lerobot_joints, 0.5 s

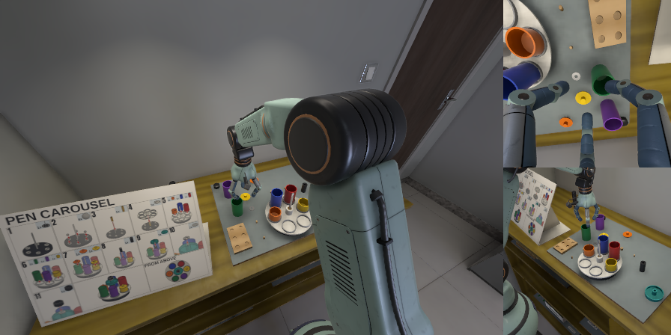R joints -3 20 95 -1 59 -44, 495 26 149, 0 -1 -100, 67 74 -1, 58, tips 0 -37 146, 33 18 146, -32 19 146. Torso joints 293. Base. Camera 51 178 649, 72 -30 -62, -38 -93 0
{"j1.pos": -3.3, "j2.pos": 20.1, "j3.pos": 94.9, "j4.pos": -1.2, "j5.pos": 58.6, "j6.pos": -43.9, "grip.pos": 41, "thumb_x.pos": 0.0, "thumb_y.pos": -37.0, "thumb_z.pos": 146.4, "index_x.pos": 32.7, "index_y.pos": 18.4, "index_z.pos": 146.5, "middle_x.pos": -32.0, "middle_y.pos": 18.7, "middle_z.pos": 146.3, "t1.pos": 293.0, "forward.pos": 0.0, "left.pos": 0.0, "turn_left.pos": 0.0}

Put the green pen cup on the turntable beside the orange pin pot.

{"j1.pos": -6.6, "j2.pos": 24.3, "j3.pos": 93.6, "j4.pos": -1.2, "j5.pos": 55.5, "j6.pos": -40.5, "grip.pos": 41, "thumb_x.pos": 0.0, "thumb_y.pos": -37.1, "thumb_z.pos": 146.3, "index_x.pos": 33.1, "index_y.pos": 18.9, "index_z.pos": 146.4, "middle_x.pos": -32.0, "middle_y.pos": 18.9, "middle_z.pos": 146.2, "t1.pos": 293.1, "forward.pos": -0.1, "left.pos": 0.1, "turn_left.pos": 0.0}
